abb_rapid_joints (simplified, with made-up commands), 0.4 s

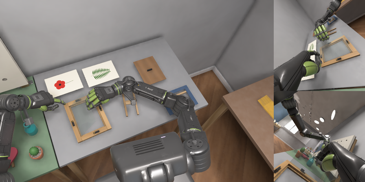R joints 53 29 -63 80 -28 54 85, 462 50 918, -7 84 -54, -11 53 84, 0, tips 15 40 124, 20 53 125, 4 52 124, -13 50 122, -28 50 109. L joints 66 50 -51 87 100 -79 -43, 517 222 930, 2 -5 -100, -28 96 -5, 0, tips 33 -78 95, 29 -110 121, 5 -40 64, -10 -38 58, -22 -37 55. Torso joints 352. Base. Camera -23 116 1908, 42 -27 -87, -43 -90 8
T_ROB_R: MoveAbsJ [52.9,28.7,-62.8,80.0,-27.9,53.7,84.6], v10, fine, tool0;
T_ROB_R: g_MoveTo 0.0;
T_ROB_R: Set_thumb [15.5,40.1,123.6];
T_ROB_R: Set_index [20.0,53.1,125.4];
T_ROB_R: Set_middle [4.3,51.8,123.9];
T_ROB_R: Set_ring [-12.5,50.4,121.5];
T_ROB_R: Set_little [-27.7,50.0,108.9];
T_ROB_L: MoveAbsJ [66.3,50.1,-51.4,86.7,100.5,-79.0,-43.3], v10, fine, tool0;
T_ROB_L: g_MoveTo 0.0;
T_ROB_L: Set_thumb [32.6,-77.7,94.6];
T_ROB_L: Set_index [28.9,-110.1,121.3];
T_ROB_L: Set_middle [5.3,-40.1,63.7];
T_ROB_L: Set_ring [-10.0,-37.5,58.5];
T_ROB_L: Set_little [-22.1,-37.5,54.6];
Set_torso [352.3];
Set_base [0.0,0.0,0.0];

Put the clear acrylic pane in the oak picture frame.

T_ROB_R: MoveAbsJ [52.9,27.9,-62.8,78.6,-27.9,54.1,84.1], v20, fine, tool0;
T_ROB_R: Set_thumb [15.9,53.2,118.6];
T_ROB_R: Set_index [20.4,42.4,121.6];
T_ROB_R: Set_middle [4.5,48.0,121.6];
T_ROB_R: Set_ring [-12.1,49.1,120.4];
T_ROB_R: Set_little [-27.6,49.9,108.9];
T_ROB_L: Set_thumb [32.5,-77.7,94.6];
T_ROB_L: Set_index [28.8,-109.7,121.9];
T_ROB_L: Set_middle [5.3,-40.1,63.8];
T_ROB_L: Set_ring [-10.0,-37.6,58.4];
T_ROB_L: Set_little [-21.6,-37.9,54.9];
Set_base [-0.2,-0.1,0.0];
